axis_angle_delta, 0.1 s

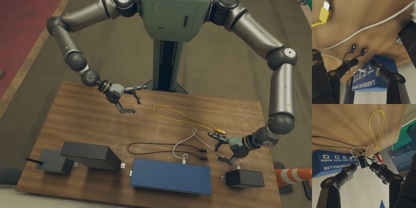R 517 -140 1001, 20 80 -57, -85 43 31, 32, tips 0 -26 145, 23 102 129, 0 24 147, -23 103 129. L 679 282 906, 15 -48 -86, 95 32 -1, 24, tips 0 22 145, 23 -98 133, 0 -20 147, -23 -98 133. Base. Camera 876 -22 1724, -47 -2 -88, -10 99 2

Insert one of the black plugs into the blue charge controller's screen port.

right position: -1.2 -5.1 -0.6; rotation: 0.41 0.81 -0.42 11.2; gripper: 3.2; thumb: 0.0 0.0 0.0; index: 0.0 0.0 0.0; middle: 0.0 0.0 0.0; ring: 0.0 0.0 0.0
left position: 0.8 -1.5 -0.8; rotation: 0.22 0.21 -0.95 10.7; gripper: 2.4; thumb: 0.0 0.0 0.0; index: 0.0 -0.5 -0.5; middle: 0.0 0.0 0.0; ring: 0.0 -0.5 -0.5
base: 0.0 0.0 0.0
